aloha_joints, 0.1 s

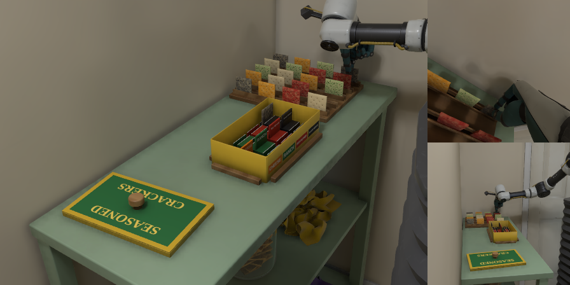R joints 4 51 75 9 -90 100, 312 -691 65, -2 -8 -100, -33 -94 9, 0, tips 15 38 125, 16 55 127, 6 43 74, -10 41 66, -21 39 60. Torso joints 428. Base. Camera 186 629 589, 33 -80 -50, -93 -35 -5
[0.063, 0.886, 1.309, 0.162, -1.575, 1.752, 0.00, 0.015, 0.038, 0.125, 0.016, 0.055, 0.127, 0.006, 0.043, 0.074, -0.010, 0.041, 0.066, -0.021, 0.039, 0.060, 0.428, 0.000, 0.000, 0.000]

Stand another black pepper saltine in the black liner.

[0.064, 0.885, 1.306, 0.161, -1.574, 1.751, 0.00, 0.016, 0.046, 0.122, 0.018, 0.047, 0.123, 0.006, 0.043, 0.072, -0.010, 0.041, 0.064, -0.021, 0.039, 0.058, 0.428, 0.000, 0.000, 0.000]
